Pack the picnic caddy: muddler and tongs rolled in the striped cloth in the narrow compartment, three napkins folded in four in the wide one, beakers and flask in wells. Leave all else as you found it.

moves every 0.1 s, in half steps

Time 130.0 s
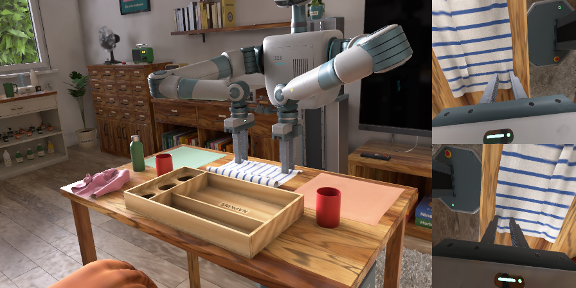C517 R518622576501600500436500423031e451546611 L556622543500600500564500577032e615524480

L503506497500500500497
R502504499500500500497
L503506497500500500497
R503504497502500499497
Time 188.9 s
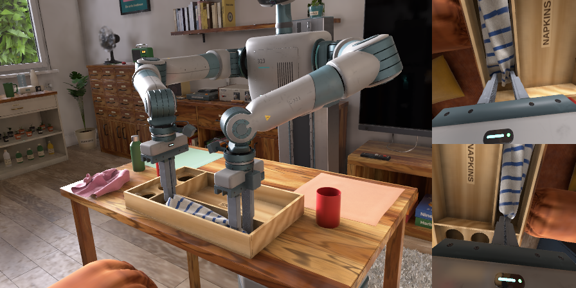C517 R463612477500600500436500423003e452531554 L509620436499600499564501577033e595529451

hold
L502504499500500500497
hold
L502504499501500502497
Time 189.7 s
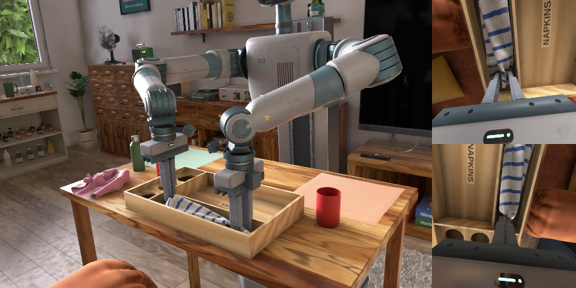C517 R463612477500600500436500423003e452531554 L509620436499600499564501577021e595529451

hold
L502504499498500501497
hold
L503504500500500500497
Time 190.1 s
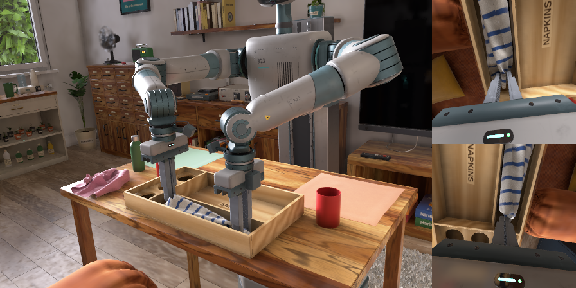C517 R463612477500600500436500423003e452531554 L509620436499600499564502577016e595529451

hold
L503504500500502500497
hold
L502504499500500500497
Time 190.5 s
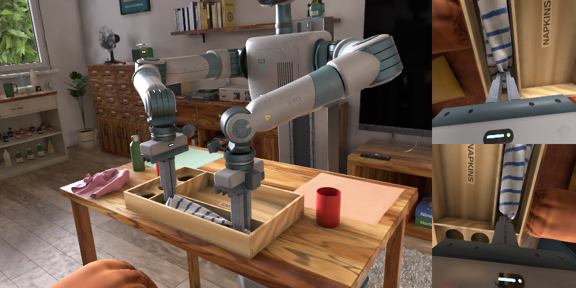C517 R463612477500600500436500423003e452531554 L509620436499600499564502577011e595529451

hold
L502504499500500500497
hold
hold
hold
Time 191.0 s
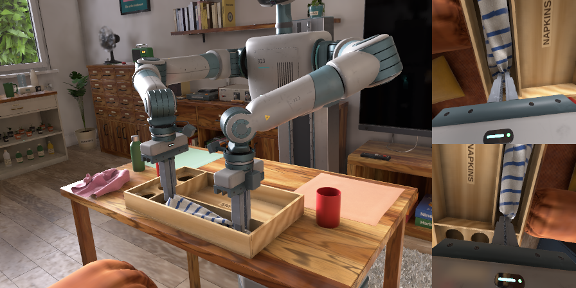C517 R463612477500600500436500423003e452531554 L509620436499600498564502577008e595529451

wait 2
L503502500500500500497
hold
R502500499 L503496500502500499497e451482512
L503492500e451480512
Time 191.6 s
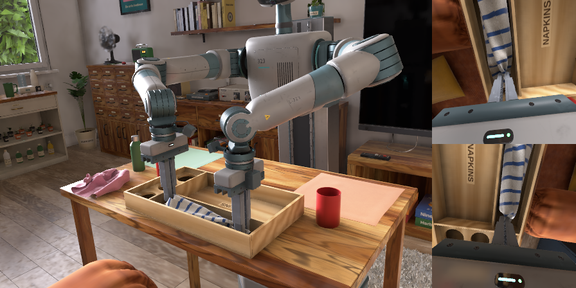C517 R463612477500600500436500423003e452531554 L509619436499600499564502577007e595528451

R502498499 L504484499e453472513
R502498499 L506480501501500502497
R502496499 L506476501503500500500
R502496499 L506474501
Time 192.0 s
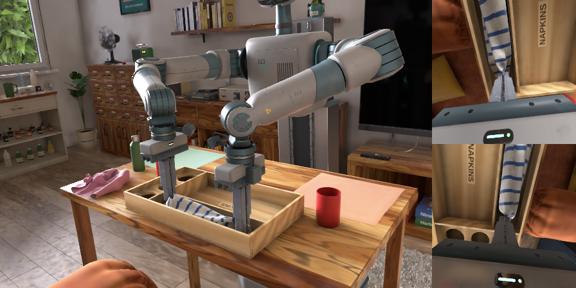C517 R463611477500600500436500423003e452530554 L510616436499600500564501577004e596526451

R503494497 L506474501
R502494499 L506474501502500499497
R502490499 L506474501
R502486499 L506474501
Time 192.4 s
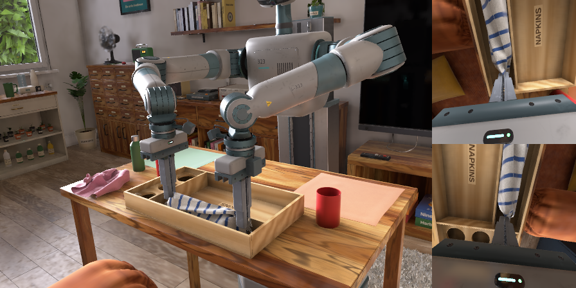C517 R463610477500600500436500423003e452530554 L510611437500600500564500577003e597524451

R502484499 L504476499
R502482499 L506476501
R502484499 L504480499
R502486499 L503482500
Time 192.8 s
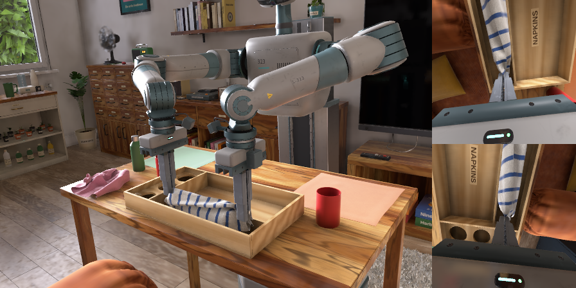C517 R463607477500600500436500423003e452528554 L511607437500600500564500577003e598522451

R502490499 L503488500
R502494499
hold
L502500499
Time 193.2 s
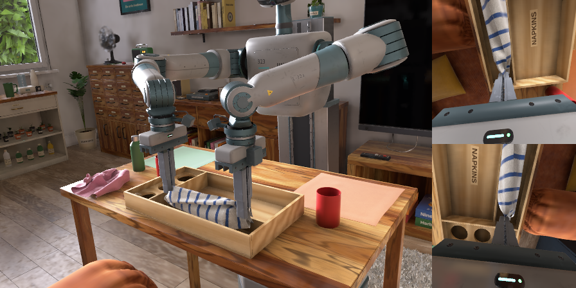C517 R463606477500600500436500423003e452527554 L511606437500600500564500577003e598521451

hold
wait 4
L503500500
hold
hold
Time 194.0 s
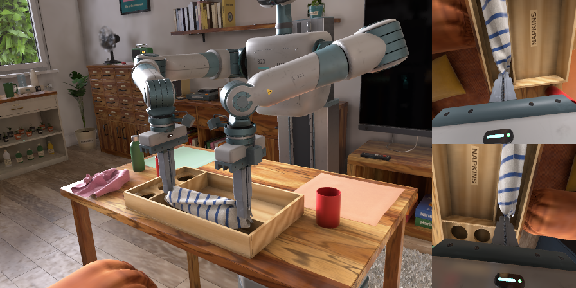C517 R463606477500600500436500423003e452527554 L511605437500600500564500577003e598521451

hold
L502502499
hold
R502500499 L502500499
R502496499 L502496499
R502486499 L503486500
R502472499 L503474500
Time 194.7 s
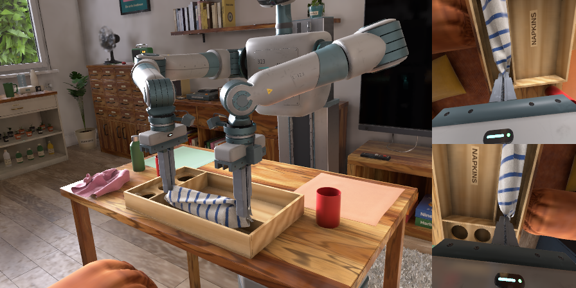C517 R463605477500600500436500423003e452527554 L511605437500600500564500577003e598521451

R503460503 L504462505e455460514
R505454512 L505456512
R508458525 L508458525
R510470541 L510470541
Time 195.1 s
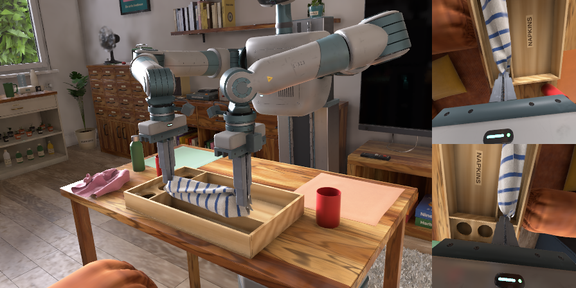C517 R463598479500600500436500423003e450522556 L511598438500600500564500577003e600516451

R512482555e429476580 L513484554
R514492564e423484589 L515492563
R516496570e425486591 L516498570
R516502573 L516500573
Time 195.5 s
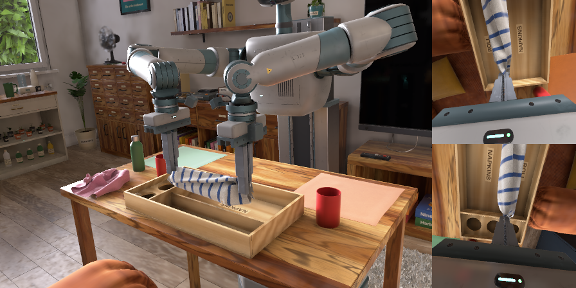C517 R465596488499600500436499423003e444519563 L513595448500600500564500577003e603513451

R516500573 L516502573
R516502573 L516502573
R516500573 L516502573e449470514
R517502574 L516502573
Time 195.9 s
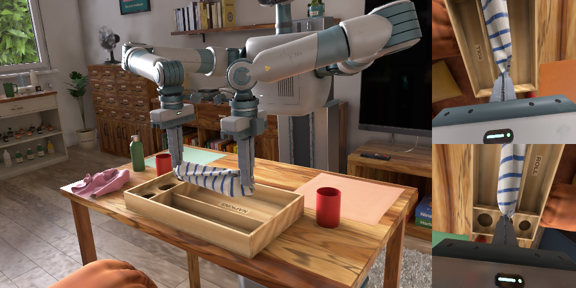C517 R467596501499600499436499423003e438517571 L515595460500600500564500577003e605512451

R517502574 L517502571
R517502574 L517502571
R516500573 L517502571
R516500570 L517502571
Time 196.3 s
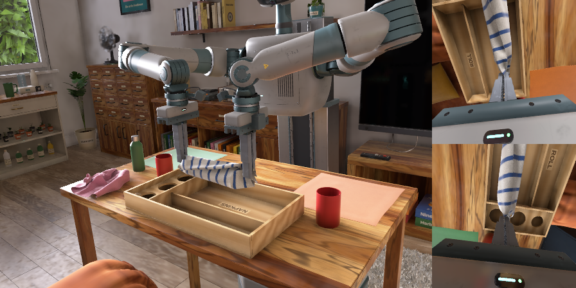C517 R470596513500600499436499423003e433516579 L518595473500600500564500577003e606510452

R515500565 L515502568e427472516
R513500559 L514502561e426470517
R511502548 L511502545
R508502532 L509502529
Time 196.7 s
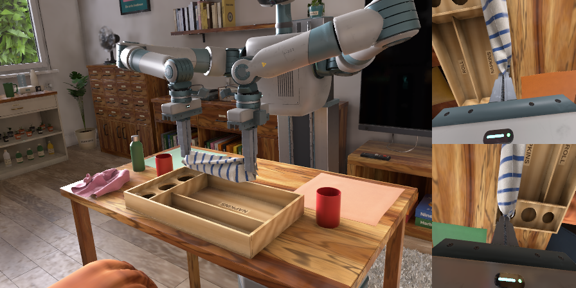C517 R472596523500600500436499423003e430515586 L520595483500600500564500577003e605508452

R506502516 L507502515
L504502505
L503502500
hold
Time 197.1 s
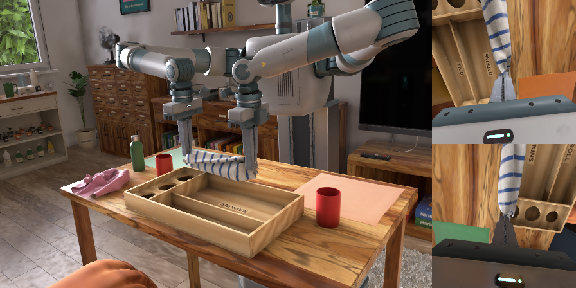C517 R472596525500600500436500423003e429515587 L520595485500600500564500577003e604507452

hold
hold
hold
R503500497
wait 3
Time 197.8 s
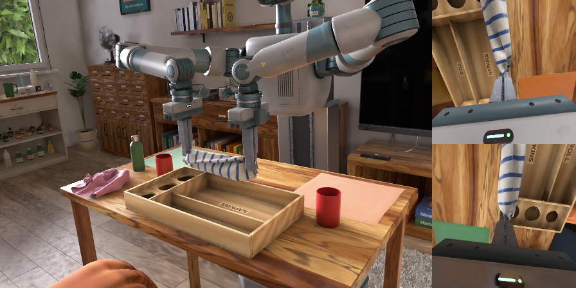C517 R472596525500600500436500423003e429515587 L520595485500600500564500577003e604507452

B495500500
R502500499 B482498500
L506500498 B466497499
B452496499
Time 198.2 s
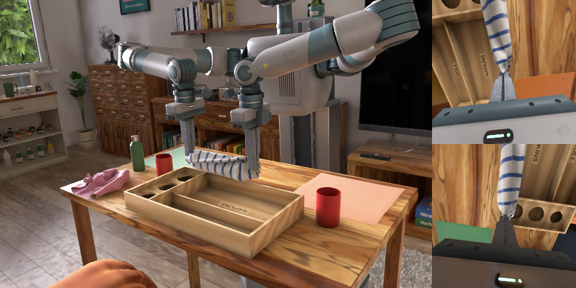C517 R475596530500600501436501423003e433515592 L523596490501600501564499577003e608507458

B444495498
L504500499498500501500 B443495499
B448495499
R499506493 B459496499
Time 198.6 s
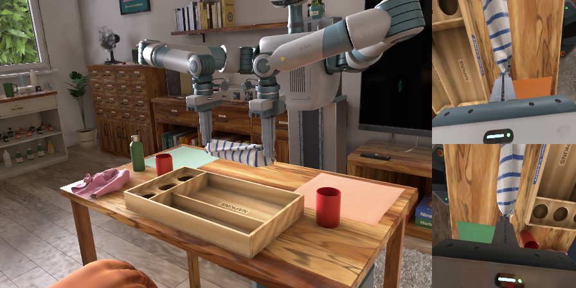C517 R489595551500600500436499424003e446515612 L537595511500600500564501576003e621507476

B473497499
L499504493
hold
hold
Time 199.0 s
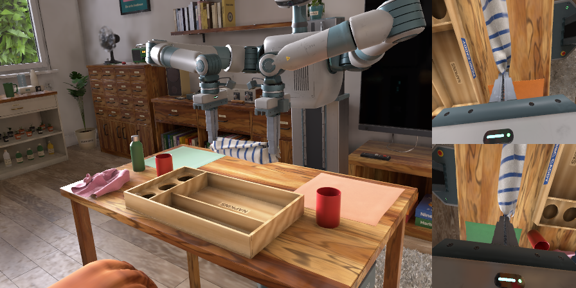C517 R493596556500600500435500424003e450515617 L540595516500600500565500576003e624508482

hold
hold
hold
hold
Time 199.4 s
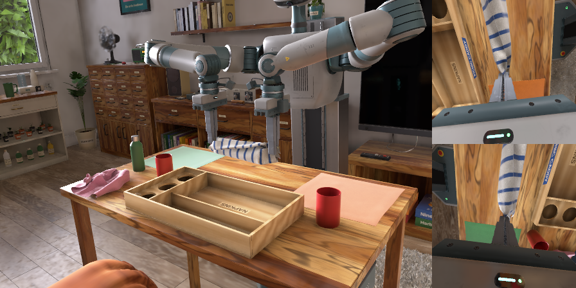C517 R493595556500600500435500424003e450515618 L540595516500600500565500576003e624507482

hold
hold
hold
hold
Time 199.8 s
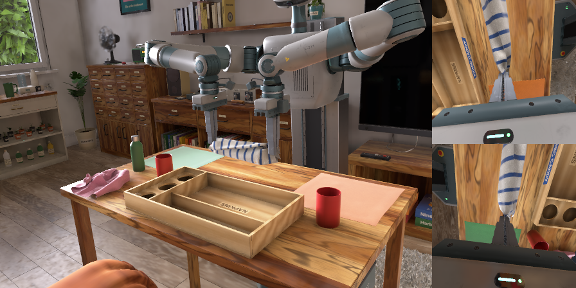C517 R492596556500600500435500424003e450515618 L540595515500600500564500576003e624507482

R504502502 L504502502
R503506500 L504508502
R504516499 L504516499
R503526497 L503528497
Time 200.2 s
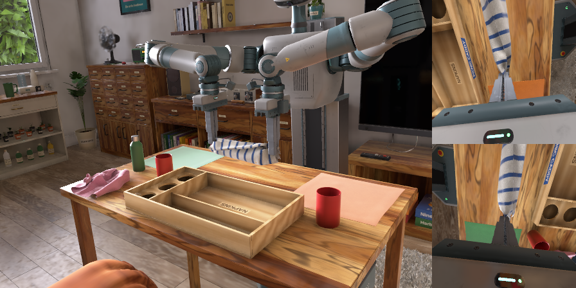C517 R493596556500600500435500424003e450516618 L540596516500600500565500576003e624508482

R503538495 L503538495
R502546493 L503548495
R502552493 L503554495
R500554494 L503556495
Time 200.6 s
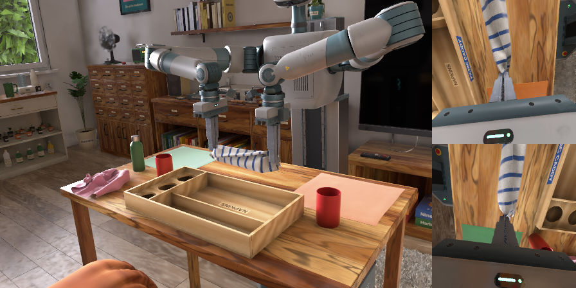C517 R493603556500600500435500424003e449520616 L540603515500600500565500576003e623512481

R500554494 L503556495
R502554496 L503554495e424512512
R502548496 L502548496
R503540497 L503540497
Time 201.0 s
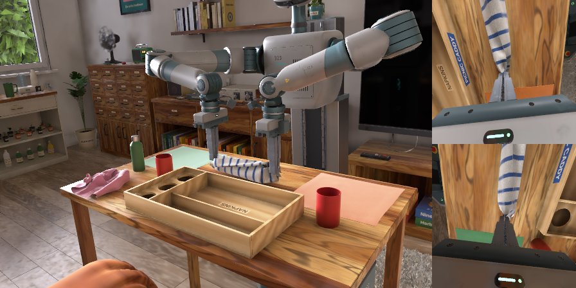C517 R493612555500600500435500424003e449526615 L540612515500600500564500576003e621517481

R503528497 L503530497
R502518499 L503520497
hold
hold
